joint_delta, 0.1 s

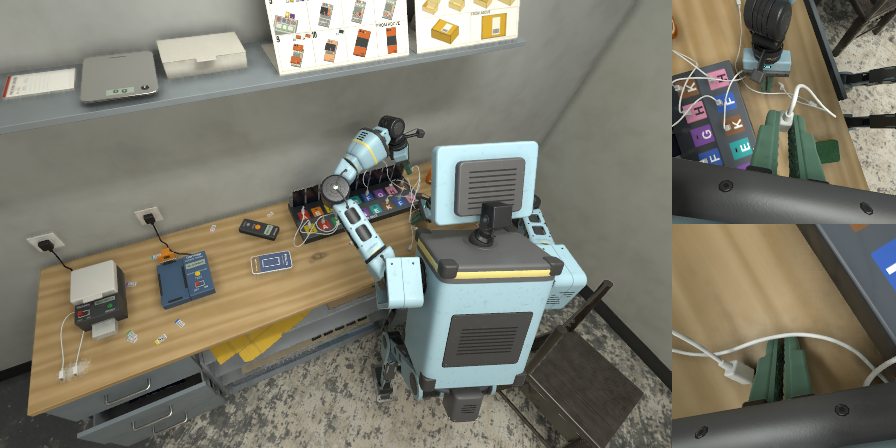R joints 112 21 -101 88 98 -51 -29, 525 22 821, 0 48 -88, 100 1 0, 4. L joints 141 37 -85 84 129 -90 -46, 512 125 1164, -9 -49 -87, -98 18 1, 10. Torso joints 388. Base. Camera -433 529 2036, 61 -9 -78, -7 -100 6

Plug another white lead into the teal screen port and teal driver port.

R499489501496495501509503 L500500500500500500500490
